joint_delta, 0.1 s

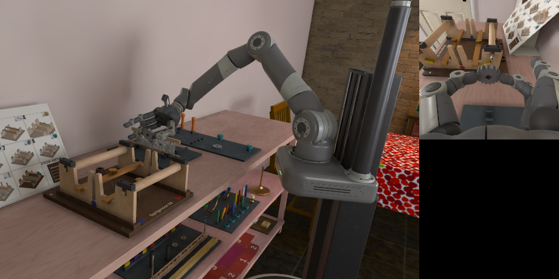R joints 55 46 29 96 31 74 -60, 661 -96 143, 42 81 -41, 89 -46 0, 40, tips 0 -34 158, 30 95 176, 0 29 160, -30 95 176. Torso joints 720. Base. Camera 374 1137 543, 4 -95 -30, -99 -6 9

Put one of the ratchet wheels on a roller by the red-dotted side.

R489568528487555474457486t500512495i500501499m500483493r500500500
